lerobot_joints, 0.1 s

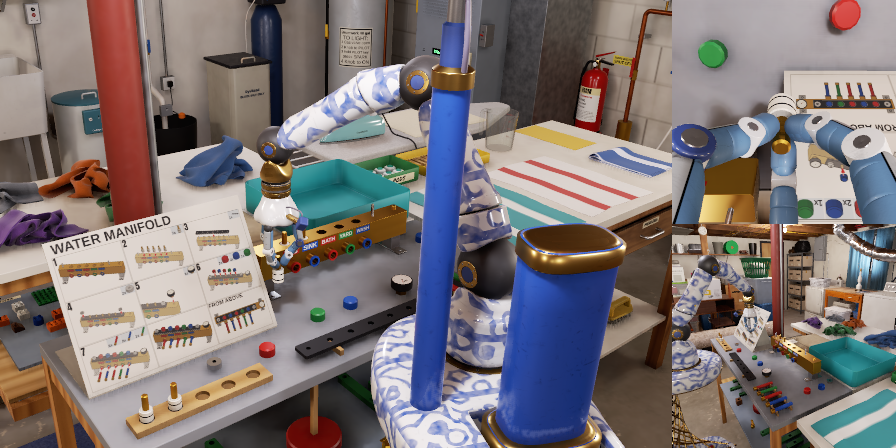R joints -20 27 33 101 -16 57 -26, 379 322 168, -1 0 -100, 10 100 0, 6, tips 0 -12 146, 8 5 146, -10 6 146. Torso joints 581. Base. Camera -935 530 856, 88 -22 -41, -24 -97 2
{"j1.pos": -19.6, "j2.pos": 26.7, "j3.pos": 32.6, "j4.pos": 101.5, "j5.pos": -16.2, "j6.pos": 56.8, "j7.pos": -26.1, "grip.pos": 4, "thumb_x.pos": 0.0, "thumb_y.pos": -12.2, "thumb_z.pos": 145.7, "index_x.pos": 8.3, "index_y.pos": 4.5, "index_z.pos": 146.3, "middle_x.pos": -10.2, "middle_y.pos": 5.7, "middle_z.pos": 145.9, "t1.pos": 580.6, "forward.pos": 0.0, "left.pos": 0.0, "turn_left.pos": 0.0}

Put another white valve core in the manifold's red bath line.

{"j1.pos": -13.4, "j2.pos": 27.2, "j3.pos": 31.5, "j4.pos": 97.6, "j5.pos": -15.8, "j6.pos": 60.1, "j7.pos": -34.2, "grip.pos": 0, "thumb_x.pos": 0.0, "thumb_y.pos": -0.9, "thumb_z.pos": 140.2, "index_x.pos": -6.1, "index_y.pos": -4.2, "index_z.pos": 137.0, "middle_x.pos": 4.7, "middle_y.pos": -3.2, "middle_z.pos": 137.0, "t1.pos": 580.6, "forward.pos": 0.1, "left.pos": 0.0, "turn_left.pos": 0.0}
